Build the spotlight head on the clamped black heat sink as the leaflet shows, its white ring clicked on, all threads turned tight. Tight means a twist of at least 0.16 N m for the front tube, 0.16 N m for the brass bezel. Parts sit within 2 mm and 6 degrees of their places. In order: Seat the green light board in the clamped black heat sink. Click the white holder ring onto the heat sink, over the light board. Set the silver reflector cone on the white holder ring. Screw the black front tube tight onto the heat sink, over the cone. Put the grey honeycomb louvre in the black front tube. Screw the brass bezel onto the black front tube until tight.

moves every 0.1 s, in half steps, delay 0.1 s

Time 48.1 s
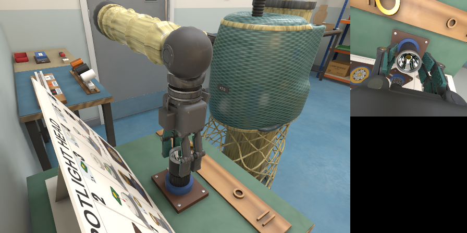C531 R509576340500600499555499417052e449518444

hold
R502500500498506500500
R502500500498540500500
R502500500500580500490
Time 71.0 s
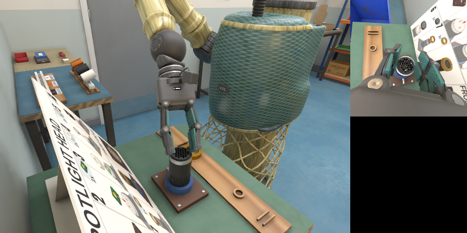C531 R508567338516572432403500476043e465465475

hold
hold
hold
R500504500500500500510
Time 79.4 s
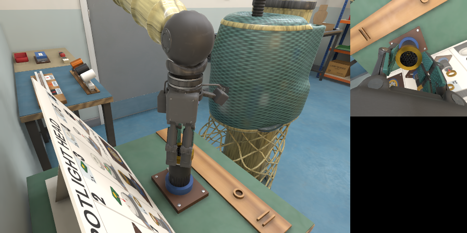C531 R508570340500600501476501403056e461492447

R500504498498606501500e538452503
R500504498498606501500
R500504498498604501500
R500504498498604501500e549450501
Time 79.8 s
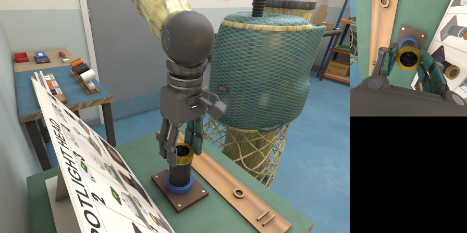C531 R508570340500600500414501450055e468483448

R500504498500604502500
R500504498500606502500
R500504498500604502500e560454498
R500504500500604502500
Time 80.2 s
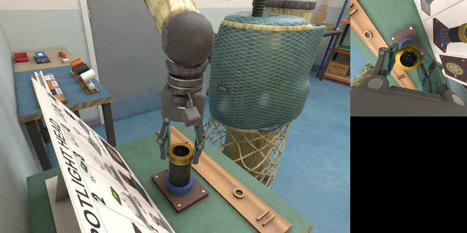C531 R508570340501600500403501526055e478473448

R500504500500606502500
R500504500500604502500e573458495
R500504500500606502500
R500506500500606502500
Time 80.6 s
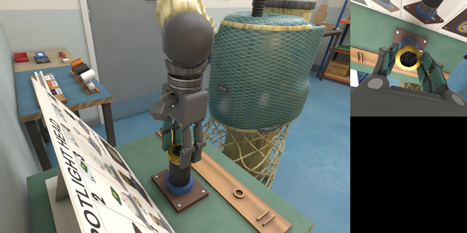C531 R509570340501600500451500587055e491464447

R500506500500606502500e583470489
R500506502500604502500
R500506502501600502500e556484490
R500506502501600502500e524494495
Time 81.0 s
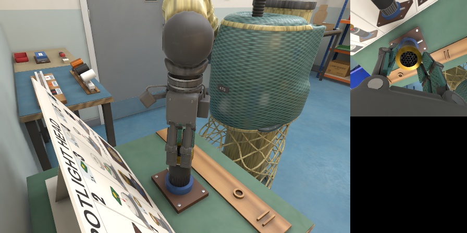C531 R509570339501600500527500596055e507457446

R500504502500598502500e509500498
R500504502500566502500e502500499
R500504502500526502500
hold
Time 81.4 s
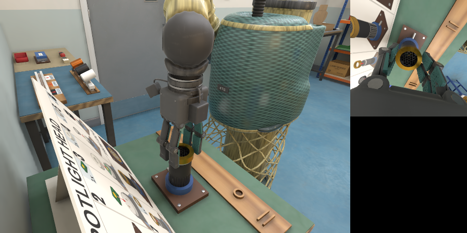C531 R508570339501600500575499566055e510457445

hold
R500504502500498502512
hold
hold
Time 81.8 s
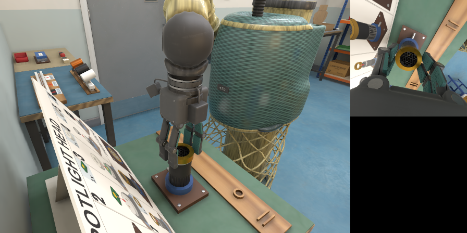C531 R508571339501600500576500565065e510457445

hold
R502500500500496500500
R502500500500464500500e432522509
R500500500500424500500e377546514
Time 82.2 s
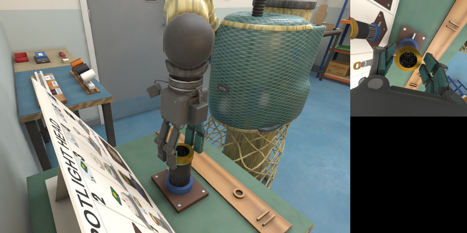C531 R509571340500600500573500569067e510457445

R494500499500400498500
R499498498500392500500
R505498497500390500500
R502500500502392500500
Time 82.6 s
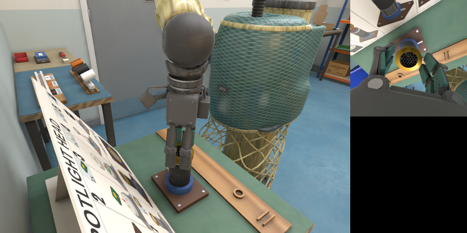C531 R509571339500600500506500600067e488466448

R496502501502392500500
R500500500502390500500
R502500500500390498500
R502500500500392498500
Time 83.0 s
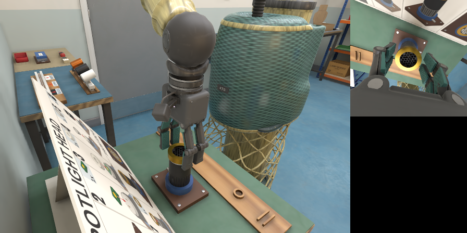C531 R509571339500600500430500572067e474476448

R500500500500392500500
R502500499502392500500
R500500498502392500500e468542495
R498502500500390500500
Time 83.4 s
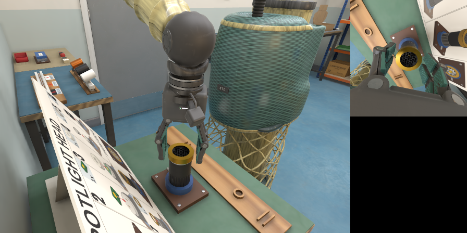C531 R509571339500600500400500498067e464487447

R500500500500390500500
R502500500502392500500
R500500500502392500500
R500500500500396500500
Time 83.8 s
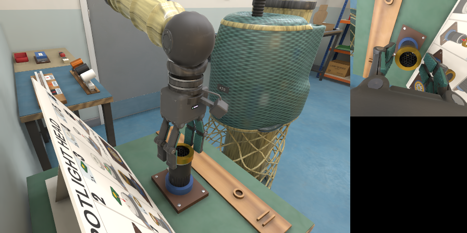C531 R508571339500600500433500425067e458497446

R500500500500396500500
R502500500502396500500
R502500499502394500500
R500500500502396500500
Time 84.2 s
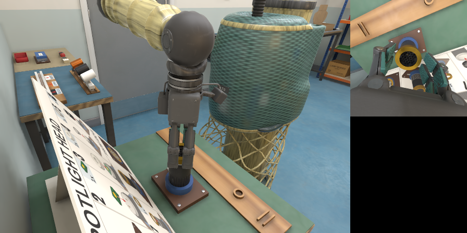C531 R508571340500600500506500400067e453505445

R500500500500416500500
R500500500500458500500
hold
R502500500
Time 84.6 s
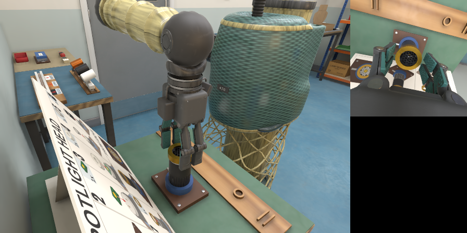C531 R508571339500600500552500415067e451511445

R502500500500500500482
R500500500
hold
hold
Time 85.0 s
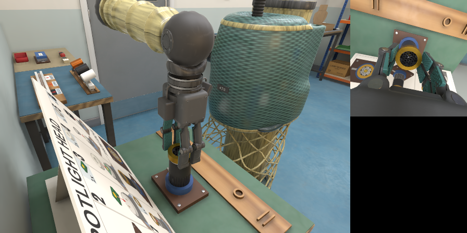C531 R508571340500600500552500415055e451511445

R500500500500520500500
R500500500498562500492
R500500498498592500500
R500500498500602500500
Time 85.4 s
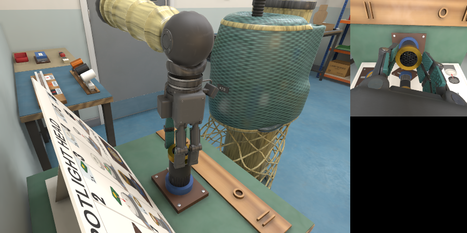C531 R508571340500600500524500403055e452509445

R500500498498604501500
R502500499498604501500
R500500498498604501500
R500502498498608501500
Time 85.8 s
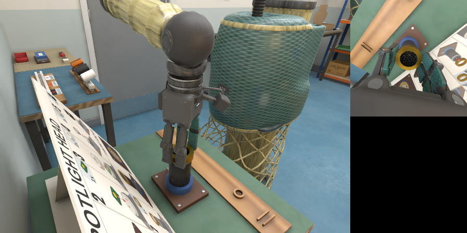C531 R508571340500600501449501414055e455501446

R500502498498608501500
R500502498498608501500e532450505
R500502498498610501500
R500502498498610501500
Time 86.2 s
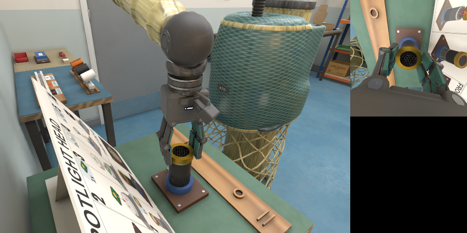C531 R508571340501600501402501478055e461492447

R500502498498610501500
R500502498500608502500
R500502498500610502500
R500502498500610502500e555446501
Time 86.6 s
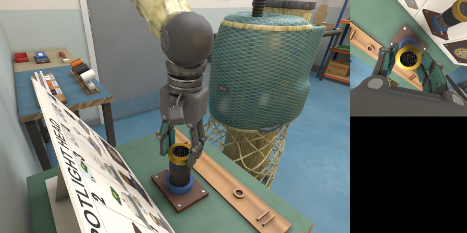C531 R509571340501600500412501548055e468482448

R500502498500610502500
R499502498500608502500
R498502500500608502500
R498502500500610502500
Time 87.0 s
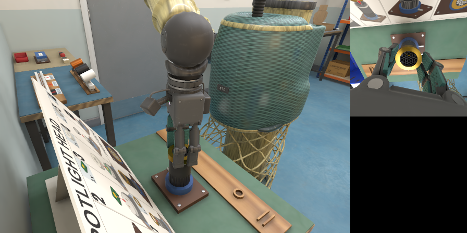C531 R509571340501600500486500599055e479472448

R500502500501610502500e578454494
R500502500501610502500
R500502502501600502500
R500502502501558502500
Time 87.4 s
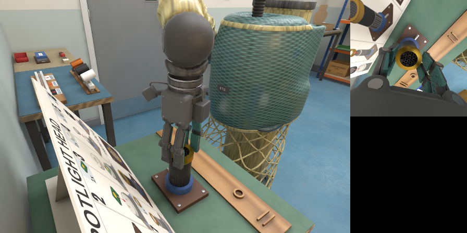C531 R509571339501600500564500577055e494463447

hold
hold
R500502502500500500513
hold
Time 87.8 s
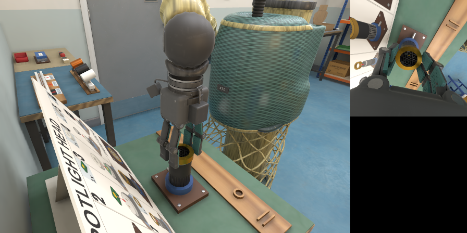C531 R509571339501600500576500565055e500460446

hold
hold
hold
R500500500500472500500e460518503
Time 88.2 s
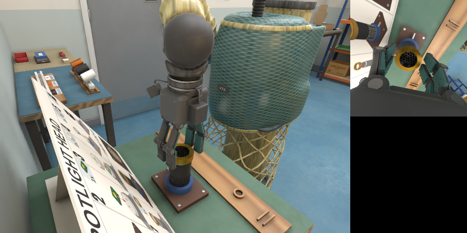C531 R508571340501600500576500565068e499460447

R500500500500430500500e422536506
R496500499500402500500
R498500500500394500500
R502498499502392500500
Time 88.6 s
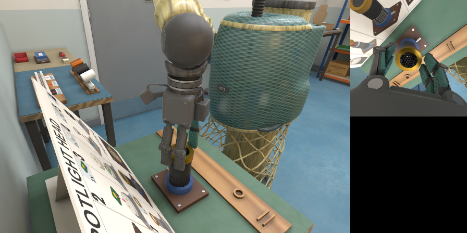C531 R508571340500600500530500595068e487466448

R500500500502390500500
R500502500500392500500
R500500500500392500500
R502500500502396500500
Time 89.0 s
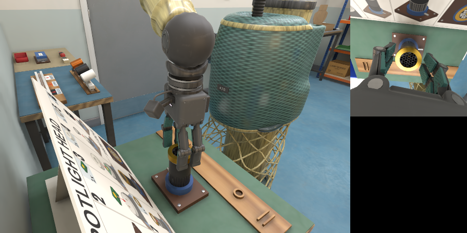C531 R508571340500600500451500587068e474477448

R500500500502402500500
R500500500500406498500e476528498
R500500500500402498500
R502500500500396500500
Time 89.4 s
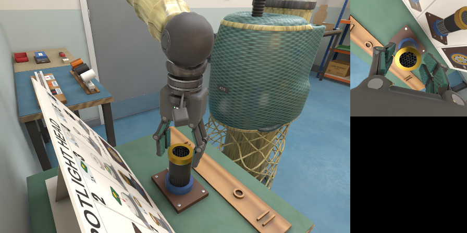C531 R508571340500600500405500530068e466485448

R500500500502392500500
R500500500502390500500
R502500499500392500500
R500500500500392500500
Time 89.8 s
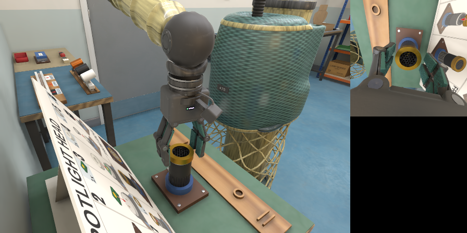C531 R508571340500600500413500451068e459494447

R500500500500392500500
R502500500502394500500
R502500500502396500500
R500500498500396500500
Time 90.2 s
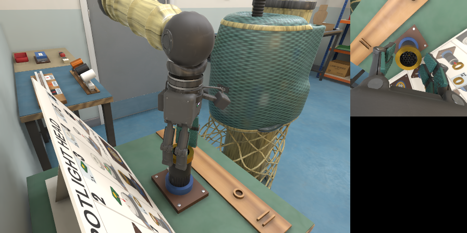C531 R508571340500600500475500403068e454504446

R500500500500396500500
R500500500501400502500
R500500500501432502500
R502500500500472500500
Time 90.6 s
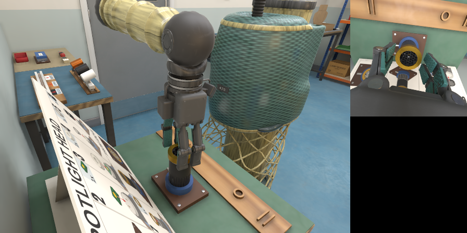C531 R508571339500600500547500412068e451511445

hold
R500500500500500500482
hold
hold
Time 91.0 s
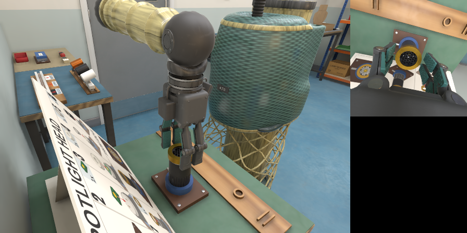C531 R508571339500600500553500415062e451512444

hold
R500500498500504500500
R500500498498536500500
R500500498498576500490
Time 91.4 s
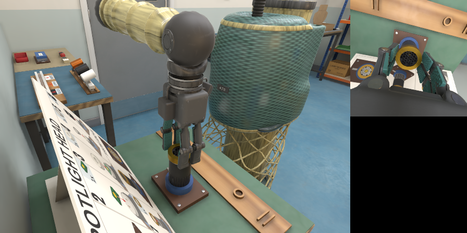C531 R508571340500600500549500413056e451512444

R500500498498600500500
R500500498498604500500
R500500498498606500500
R500500498498606501500
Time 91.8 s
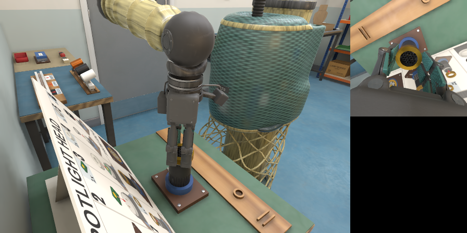C531 R508571340500600501479501402056e453506445

R500500498498608501500
R500500498498608501500
R500500498498610501500
R500500498498612501500e531448507
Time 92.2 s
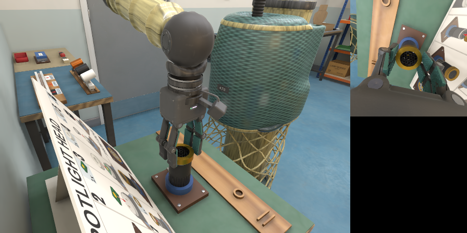C531 R508571340501600501415501447056e457498446

R500500498498612501500
R500500498497612503500
R500500498497610503500
R500500498499610504500
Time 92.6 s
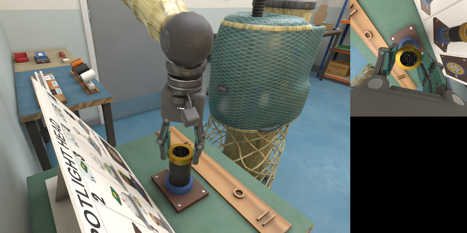C531 R508571340501600501404501528056e464488447

R499500498500610502500
R499502498500612502500e553444500
R499502498499610504500
R499502498500610502500
